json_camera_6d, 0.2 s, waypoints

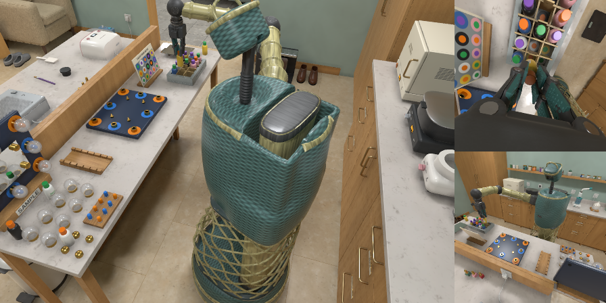R -261 -548 1732, -2 71 70, 96 22 -19, 18. Base. Camera 1015, 2 -71 -70
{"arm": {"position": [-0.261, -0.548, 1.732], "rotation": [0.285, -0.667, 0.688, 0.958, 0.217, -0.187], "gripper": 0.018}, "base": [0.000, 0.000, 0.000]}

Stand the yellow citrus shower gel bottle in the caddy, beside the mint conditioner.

{"arm": {"position": [-0.262, -0.534, 1.746], "rotation": [0.287, -0.666, 0.688, 0.958, 0.220, -0.187], "gripper": 0.012}, "base": [0.000, 0.000, 0.000]}
